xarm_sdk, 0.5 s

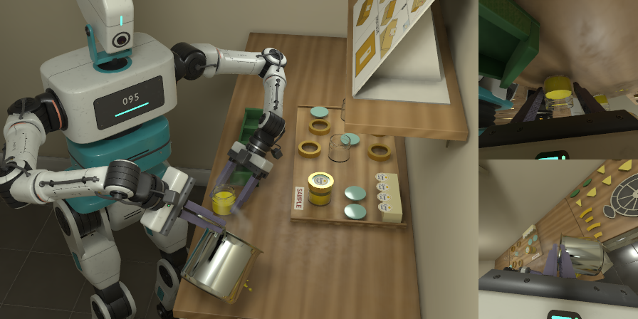R 630 -70 301, 21 68 -70, 20 -73 -65, 6. L 327 164 27, 6 -71 -71, 100 8 0, 78. Base. Camera 1497 -656 1290, -63 47 -61, 61 80 -1
right.set_servo_cartesian([629.7, -69.7, 300.7, -136.9, -16.9, -0.2])
right.set_gripper_position(39)
left.set_servo_cartesian([326.6, 163.9, 26.7, -179.6, 45.0, 95.1])
left.set_gripper_position(519)
base.move(0.0, 0.0, 0.0)

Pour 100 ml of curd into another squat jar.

right.set_servo_cartesian([628.7, -70.1, 303.8, -136.6, -16.9, -0.3])
right.set_gripper_position(0)
left.set_servo_cartesian([322.8, 198.4, 76.5, -179.7, 44.9, 95.7])
left.set_gripper_position(572)
base.move(-0.2, 0.0, 0.0)
